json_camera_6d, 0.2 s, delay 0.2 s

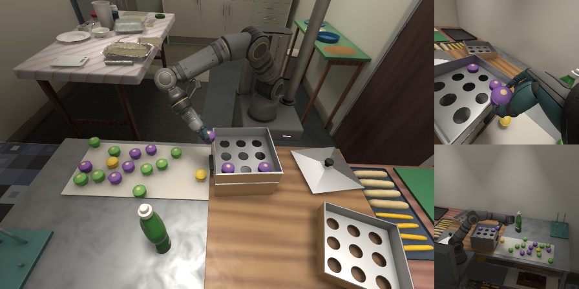R -31 -30 669, 44 51 74, 29 70 -65, 27, tips 13 11 104, 12 65 105, 5 37 55. Base. Camera 1554, 4 -68 -73
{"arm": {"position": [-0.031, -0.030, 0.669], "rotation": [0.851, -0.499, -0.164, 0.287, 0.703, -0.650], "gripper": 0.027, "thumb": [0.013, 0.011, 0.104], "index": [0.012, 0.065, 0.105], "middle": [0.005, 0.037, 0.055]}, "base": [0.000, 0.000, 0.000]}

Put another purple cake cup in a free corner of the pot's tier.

{"arm": {"position": [0.079, -0.050, 0.700], "rotation": [0.735, -0.678, -0.007, 0.564, 0.617, -0.548], "gripper": 0.012, "thumb": [0.013, 0.018, 0.104], "index": [0.013, 0.057, 0.105], "middle": [0.005, 0.037, 0.056]}, "base": [0.000, 0.000, 0.000]}
